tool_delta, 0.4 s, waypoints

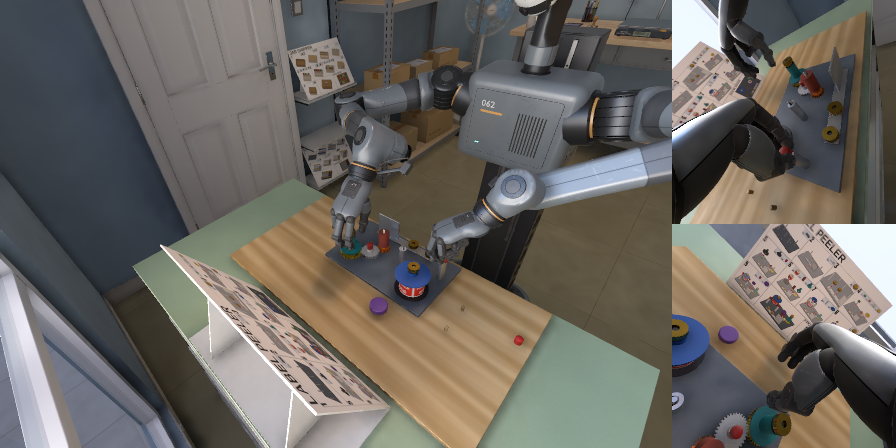R 10 527 591, 0 100 1, -59 1 -81, 45, tips 17 16 123, 26 77 124, 6 78 124, -13 40 66. L 217 568 552, -3 100 0, 100 3 -3, 5, tips 17 -35 123, 24 -57 124, 6 -57 124, -14 -43 56. Base. Camera 662, -4 64 77, 100 6 0

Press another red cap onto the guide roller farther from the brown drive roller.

R500501500500500500501t500500500i500500500m500500501r500500500 L500500494499500500495t502483494i499510496m500509497r500501501 B500500500
